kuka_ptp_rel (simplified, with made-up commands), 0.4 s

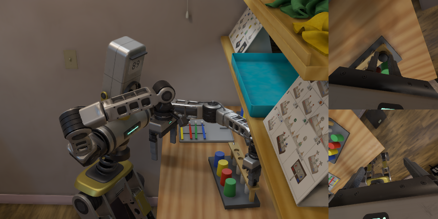R joints 153 33 -118 91 -40 101 -130, 367 -167 1230, 0 0 -100, 0 -100 0, 110. L joints 92 18 -86 49 -91 94 -167, 594 159 966, 0 0 -100, -32 -95 0, 27. Torso joints 388. Base. Camera 936 -1092 1932, -47 76 -46, 85 52 -1

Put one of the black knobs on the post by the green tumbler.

L: PTP_REL {A1 0.00, A2 0.05, A3 0.00, A4 0.21, A5 -0.10, A6 -0.03, A7 3.55}
L: GRIP(41.7)
